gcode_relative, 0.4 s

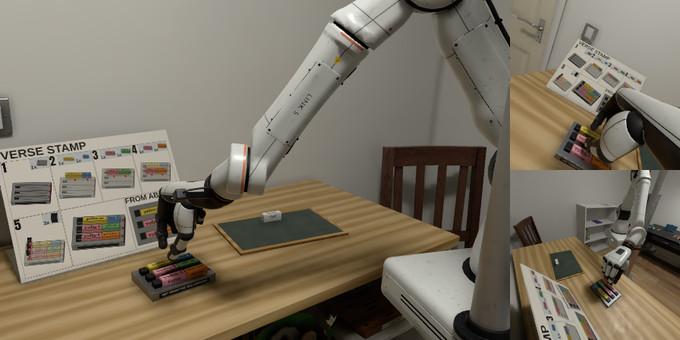R 401 557 96, 18 24 -95, 90 36 26, 7, tips 21 46 177, 22 87 178, 9 62 106, -14 57 93, -30 56 85. Camera -533 620 548, 92 -24 -29, -25 -97 2

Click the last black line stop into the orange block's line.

G91 G1 X0.2 Y-5.7 Z3.4 A0.6 B-0.4 C0.2 S7.3
